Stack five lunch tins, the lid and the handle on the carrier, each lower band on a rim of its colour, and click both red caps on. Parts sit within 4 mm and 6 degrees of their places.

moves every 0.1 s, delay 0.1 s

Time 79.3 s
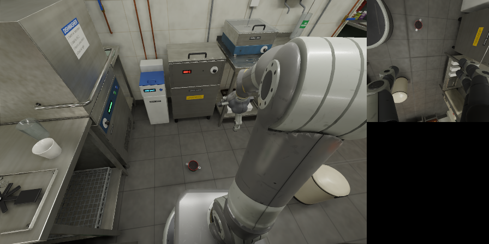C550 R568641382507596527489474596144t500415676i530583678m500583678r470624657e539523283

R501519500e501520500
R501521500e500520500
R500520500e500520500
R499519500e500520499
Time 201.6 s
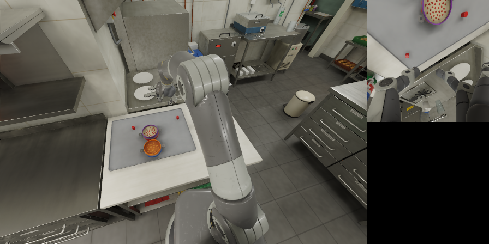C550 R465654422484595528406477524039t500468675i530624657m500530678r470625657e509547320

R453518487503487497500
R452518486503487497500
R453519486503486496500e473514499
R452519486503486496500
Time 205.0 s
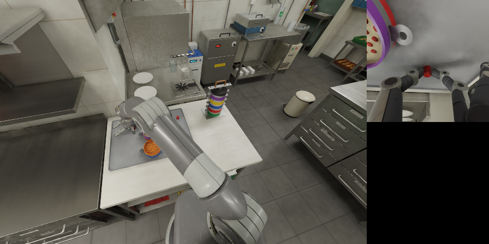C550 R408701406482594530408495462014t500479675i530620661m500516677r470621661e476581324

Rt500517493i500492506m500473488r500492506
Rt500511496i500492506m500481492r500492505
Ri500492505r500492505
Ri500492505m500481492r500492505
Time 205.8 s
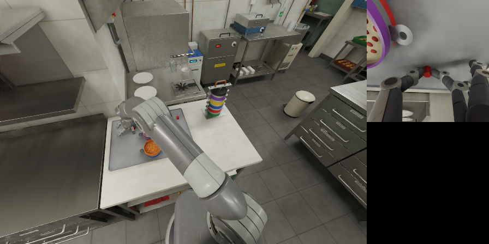C550 R408701406482594530408495462015t500479675i530602673m500517677r470601674e476581324

R499486500500501500500i500496502
R500473500i500496502r500497501
R503461500
R512456503499502500500
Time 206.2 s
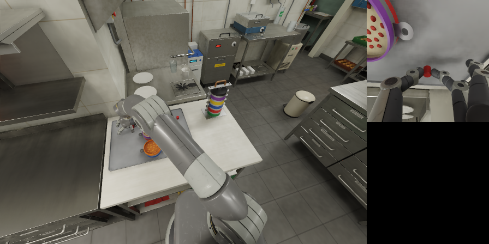C550 R408692406482594530407495462015t500479675i530597675m500517677r470596676e478574322

R522456506499504500500t500514495i500498500m500479491e514472491
R533464510500507500500t500517493m500475488e516472491
R541472511500509500500t500520492i500499500m500471486
R545476513499509499500t500519492i500499500r500499501
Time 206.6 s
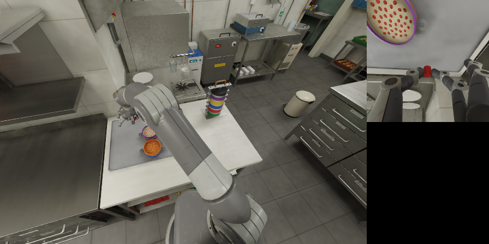C550 R419674409484594532405494470015t500479675i530595676m500517677r470595676e486561319

R546478514499509499500t500519492
R546479514500509500500t500522490m500467483r500499500
R546479513500510500500t500517493i500498501m500474488r500497501
R546479513500510499500t500512496m500481493
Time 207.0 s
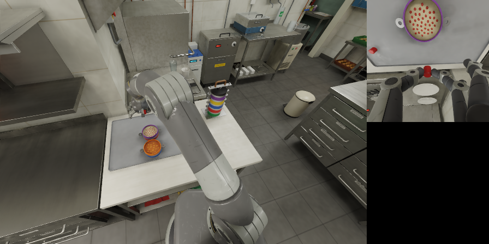C550 R440665415489594533402494484014t500479675i530594676m500517677r470594677e495553318

R546479513500509499500t500513495i500499501m500479491r500499500
R546478513500509500500t500512496i500501500m500481493r500501500
R546478513499510500500m500481492r500502499
R546479513499510499500
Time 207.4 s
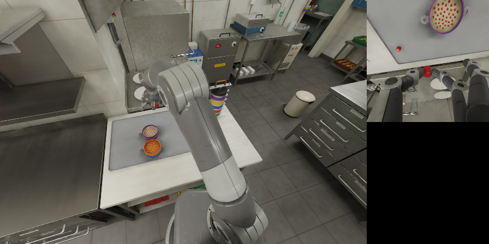C550 R460655421494594535400494498015t500479675i530593677m500517678r470593677e504547316

R545479514500509499500e512492497
R545479513500509500500e512493497
R546478513500509500500
R547479514500509499500
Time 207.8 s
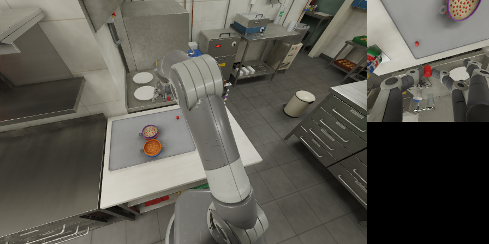C550 R481645427499594535401494513015t500479675i530593677m500517678r470594676e510543315

R546479513500510499500
R545479513500510500500
R545478513500509500500
R546479514500509500500
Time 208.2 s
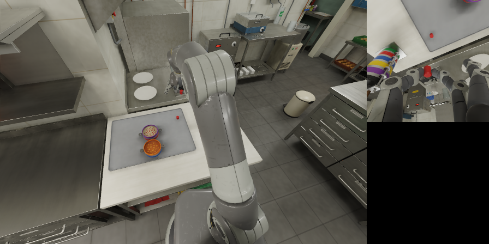C550 R502636433504594535404494527015t500479675i530593677m500517678r470594676e516541316

R546480514500509500500
R547481514500510499500
R547482514500510499500
R547484514500509500500
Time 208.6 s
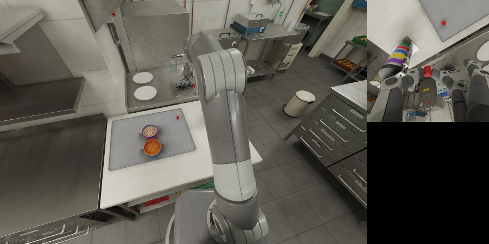C550 R523627439509594533409495541015t500479675i530593677m500517678r470594676e522543320

R549486514500509500500
R549489514500510500500
R548491514500509500500
R544494513500508499500e510513516
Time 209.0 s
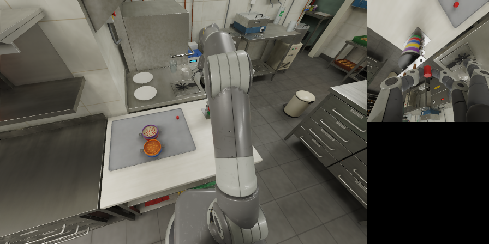C550 R544621445514594531416495554015t500479675i530593677m500517678r470594676e529547327

R539497511500508499500
R534499510501507500500
R533500510501506500500
R539503511500507500500
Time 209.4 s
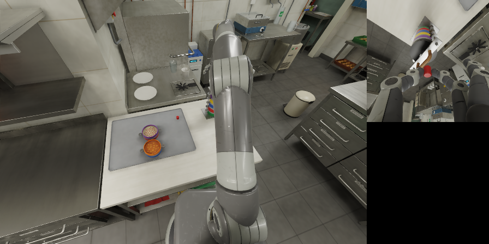C550 R562620450517594530423495563015t500479675i530593677m500517678r470594676e534553333

R543506513500509500500
R536513511500508499500
R523517507501506499500
R510515503501504500500t500515494i500501499m500477490
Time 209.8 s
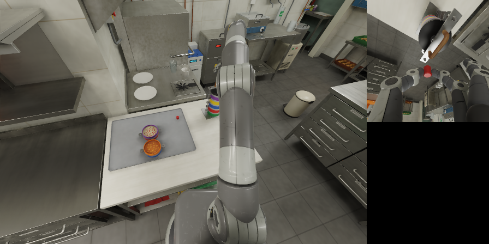C550 R578624455521594527431495572015t500479675i530593677m500517678r470594676e540562340

R502510501t500514495i500501500m500479491
R500507500t500512495m500481492
hold
hold
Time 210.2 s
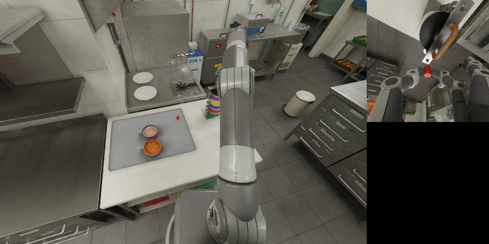C550 R579628456522594527432495573015t500479675i530595676m500517678r470594676e541563341

hold
R500501500
hold
hold
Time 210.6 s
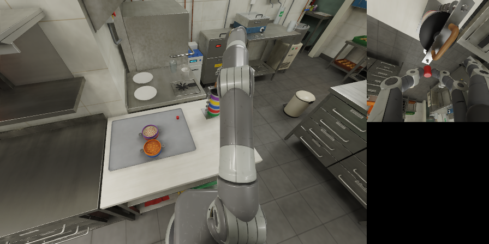C550 R579629456522594527432494573015t500479675i530595677m500517678r470594676e541563341

R499504499
R499509499
R499512500
R499513500
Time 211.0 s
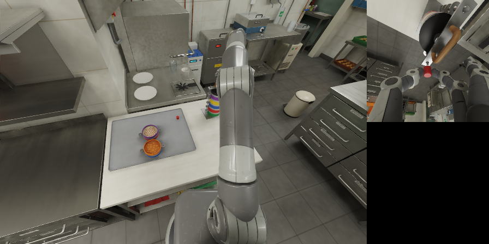C550 R579632456522594527432494573015t500479675i530595677m500517678r470594676e540563341

R500511500
R500507500
R500504500
R500501500
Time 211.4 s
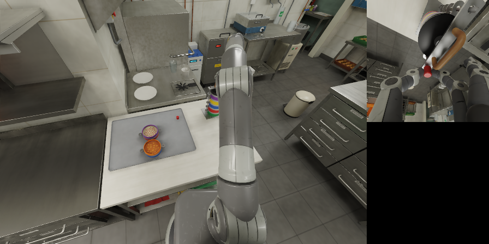C550 R579636456522594527432495573015t500479675i530595677m500517678r470594676e540563341

hold
hold
R501505500
R501511501
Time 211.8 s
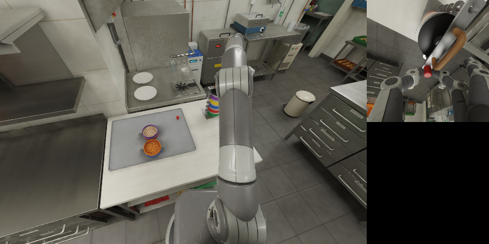C550 R579636456522594527432494573015t500479675i530595677m500517677r470594676e540563342

R501515501t500513495m500479491
R501519502t500516494m500474489
R501518502t500518493m500469486
Rt500521491m500466483
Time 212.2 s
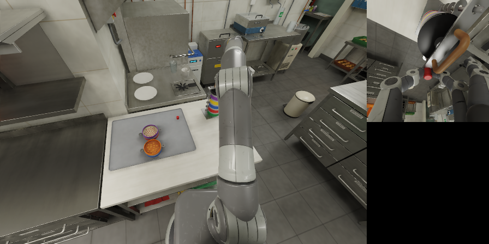C550 R579639456522594528432494573013t500480674i530595677m500516677r470594676e540564342

R501502500t500523489m500463480
R500497499t500526488m500460477
R500492499
R499487498
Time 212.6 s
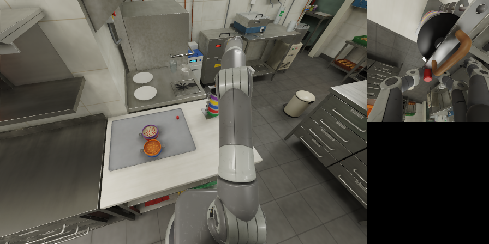C550 R579639455521594527432495573013t500481674i530595677m500516677r470594676e540564341

R499487499
hold
hold
hold
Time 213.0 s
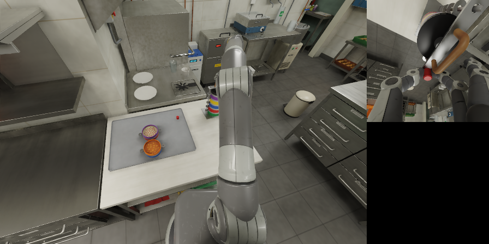C550 R579638455521594526432495573013t500480675i530595677m500516677r470594676e540564341

R501491498
hold
Rt500520491m500468483
Rt500507498m500488496
R500490498t500499500m500501500
Rt500498500m500502500
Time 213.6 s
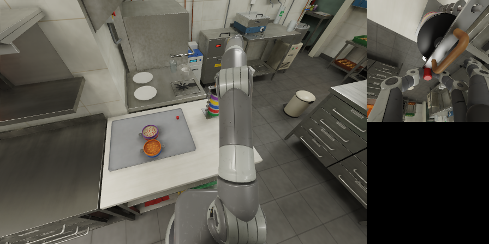C550 R579636455522594527432494573016t500479676i530595677m500517678r470594676e540563341

R499495498t500498499m500503499
R499497499t500496499m500503499
R499491500t500490500i500515492m500512499r500514493
R498476499t500490501i500518490m500511501r500517491
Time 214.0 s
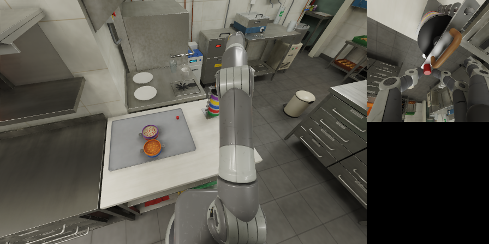C550 R579632455522594527432494573024t500475675i530597676m500522677r470596676e540562341

R495465497500499500500t500493501i500519489m500508501r500521488
R481467494500496500500i500515490r500518488
R465477490499493500500i500512491r500514490
R454491488499492500500i500507494r500509493e477480482
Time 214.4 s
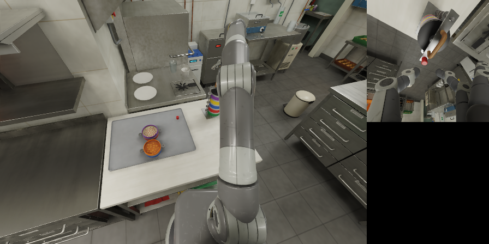C550 R570619453520594528428494569038t500468676i530618663m500530678r470620661e537557337

R451504487500491500500i500505496e475480481
R452512486500491500500i500504496
R453515486499491500500i500504496
R454519487499490500500r500501499
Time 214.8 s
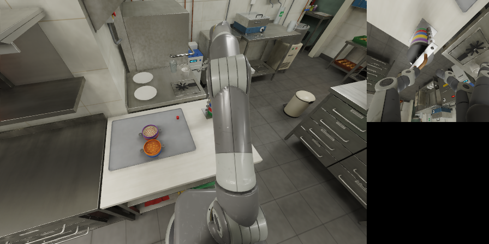C550 R549623447516594531419495558038t500468676i530623658m500530678r470624658e527549328

R456523488500490500500
R458527488500491500500
R460529488499491500500
R461532489499490501500
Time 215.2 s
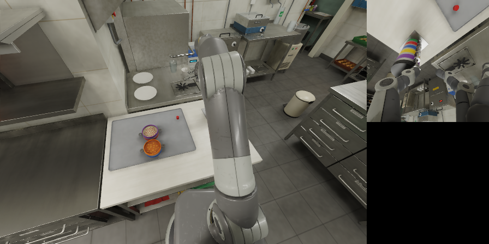C550 R530634442512594532411495546038t500468676i530625657m500530678r470625657e522546324

R462534490500490501500
R464535490500491500500
R464536490500491500500
R465537491500490500500
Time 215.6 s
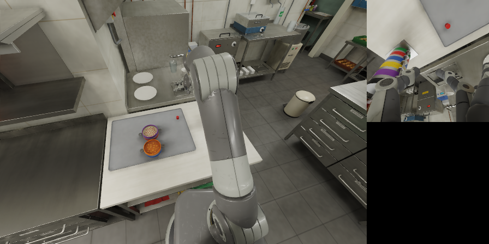C550 R513650437507594533405495532038t500468676i530625657m500530678r470625657e517547323

R466537490500490500500
R467537490500491501500
R467538491500491501500e487512507
R469539492500491500500
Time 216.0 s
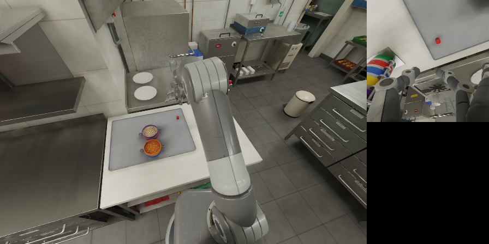C550 R498667433501594534402495518038t500468676i530625657m500530678r470625657e512551326

R473540492500491500500
R481535494500492501500
R490528497500494501500
R496520498
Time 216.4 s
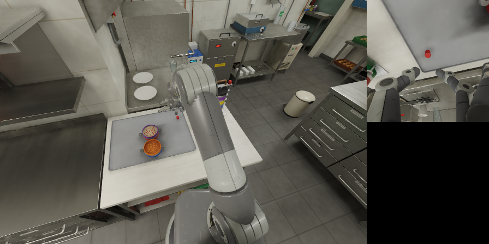C550 R489683430497594533400495506038t500468676i530625657m500530678r470625657e509558331

R499513499
R500506500
R501502500
hold
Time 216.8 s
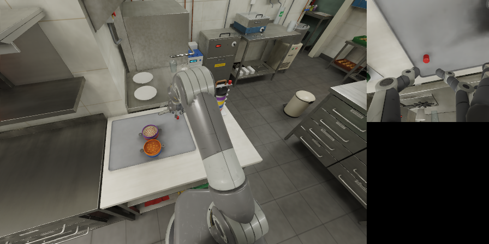C550 R488687430497594533400495506038t500468676i530625657m500530678r470625657e509560332

R500500500
hold
hold
R500506500t500504500m500495500
R500513500t500505500
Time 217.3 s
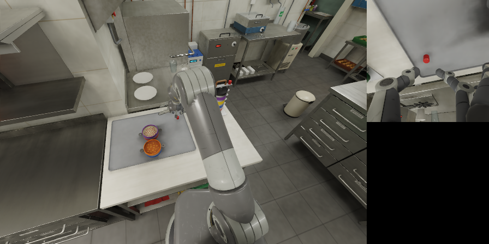C550 R488688430497594533400495506038t500468676i530625657m500529678r470625657e509560333

R501523501m500495500
R501529501t500505500m500495500
R501525500t500505500m500495500
R500516500m500495500
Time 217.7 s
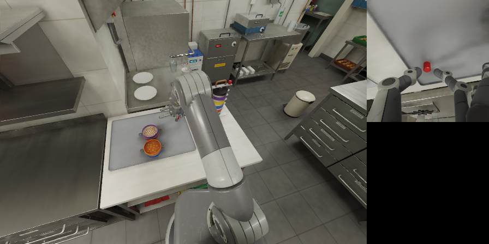C550 R489699430497594533400495506025t500474676i530625657m500523678r470625657e508566337

R500507500t500505500m500495500
Rt500505500m500495500
Rm500495500
Rt500504499i500499501m500492497r500499500
Rt500514494i500495505m500476489r500495504
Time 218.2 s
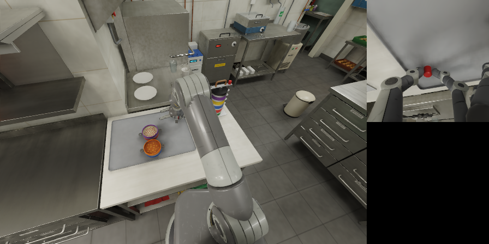C550 R489700431497594534400495506017t500478676i530625657m500519679r470625657e508567338

Rt500525488i500493506m500462478r500493506
Rt500528486i500493506m500458475r500492506
Rt500528486i500492506r500492506
R500500500t500523489i500492506m500465481r500492506
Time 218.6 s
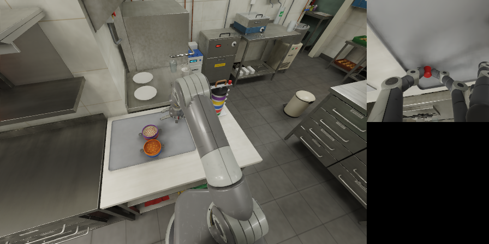C550 R489700431497594533400495506013t500480675i530618663m500516677r470617663e508567338

Rt500518493i500492506m500472487r500492505
Rt500512496i500492505m500480492r500492505
R500499500i500492505r500492505
R500493500i500492505r500492505
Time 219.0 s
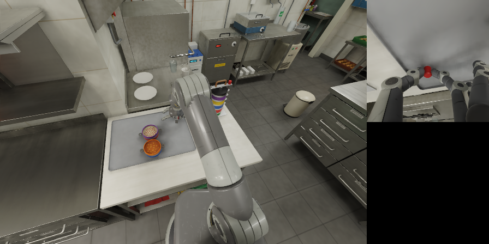C550 R489701431497594533400495506014t500480675i530608669m500517678r470608669e508567338

R500485500i500492505r500492505
R501471500r500491504
R503458501500501500500
R510451502500504500500t500514494i500499500m500478490r500495502
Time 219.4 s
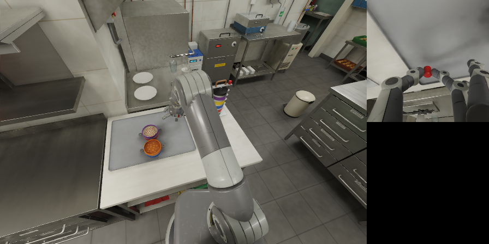C550 R489691431497594534400495506014t500479675i530600675m500517678r470598675e509560333

R517451504500507500500t500517493m500473488
R525454507500511499500t500520491m500469485e502482485
R533458509499514499500t500523490i500498501m500465482e501487488
R536461510499515500500t500526488i500497501m500462479
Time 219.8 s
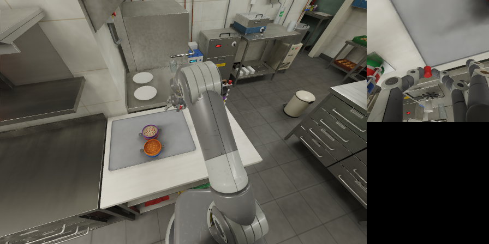C550 R498670433502594534402495519014t500480675i530599674m500516677r470595676e512552327

R538462510500516500500t500528486m500458475
R538462510500517500500t500526487i500497501m500461478
R537463510500516500500t500521491i500496501m500468484r500498501
R539463511500516499500t500523489i500498501m500464480r500499501
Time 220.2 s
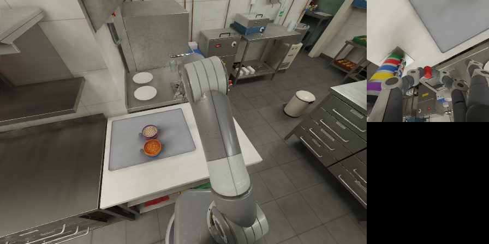C550 R515653437509594532410494543013t500480675i530596676m500517677r470594676e515548324

R540464511500516499500t500521491i500498501m500468484
R540466511500516500500t500518493m500472487
R539468510499516500500t500521491m500467484
R536474509499513499500t500520491m500468484
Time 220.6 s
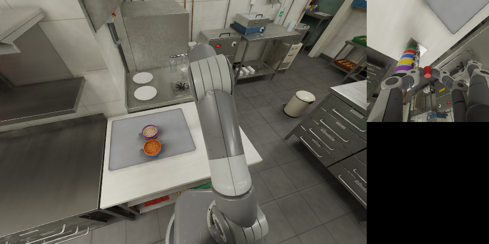C550 R533637442517594529423494564013t500480675i530593677m500517678r470594677e519549327

R529481508500510499500t500515494i500499500m500476489r500498500
R521488506m500477490
R513493504t500512495m500480491r500499500
R507496502500500500500i500501500r500502499
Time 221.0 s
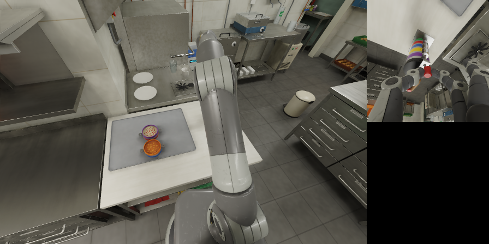C550 R545629445521594526431495573014t500480675i530592677m500517678r470592677e522551330

R503498500
hold
hold
R501504500
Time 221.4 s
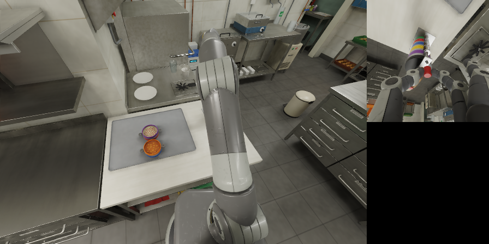C550 R546628445521594526431495573014t500480675i530593677m500517678r470593677e522551330

R501509501t500513495i500501499m500480492r500501500
R501513501
R501513500
R501511499
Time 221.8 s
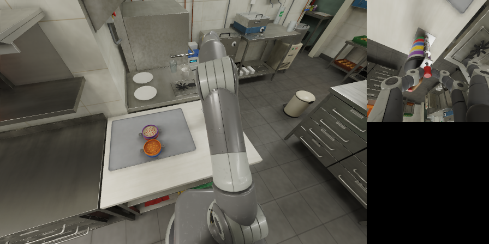C550 R546633446521594526431495573014t500480675i530594676m500517678r470594676e522552330

R500508500
R501505500
hold
Rt500514494m500478490
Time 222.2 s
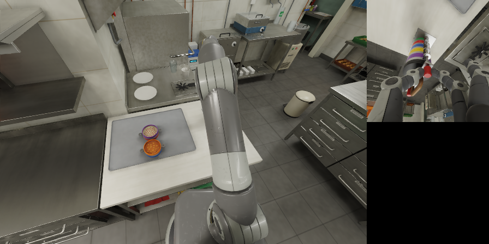C550 R546636446521594526431495573014t500480675i530594676m500517678r470594676e522553331

Rt500517493m500473487
R501501500t500521490m500467483
R501505500t500524489m500463480
R502510501t500527487m500460477
